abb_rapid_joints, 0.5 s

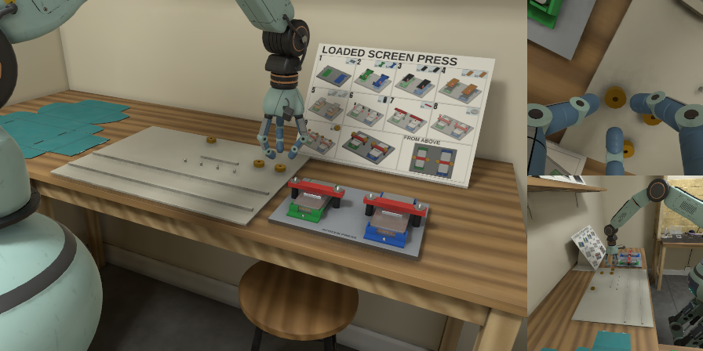R joints 15 47 80 2 46 -106, 559 -158 60, 0 0 -100, 2 100 0, 34, tips 0 -25 147, 22 12 146, -22 12 147. Torso joints 289. Base. Camera -289 -496 424, 83 37 -42, 42 -91 3
MoveAbsJ [15.2,47.4,80.0,2.4,45.7,-105.5], vmax, fine, tool0;
g_MoveTo 33.8;
Set_thumb [0.0,-25.2,146.8];
Set_index [21.6,12.2,146.4];
Set_middle [-21.6,12.0,146.9];
Set_torso [289.4];
Set_base [0.0,0.0,0.0];

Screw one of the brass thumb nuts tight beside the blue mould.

MoveAbsJ [15.0,50.7,79.4,2.5,43.0,-105.5], vmax, fine, tool0;
g_MoveTo 34.3;
Set_thumb [0.0,-25.3,146.8];
Set_index [22.2,12.3,146.8];
Set_middle [-22.1,12.1,147.0];
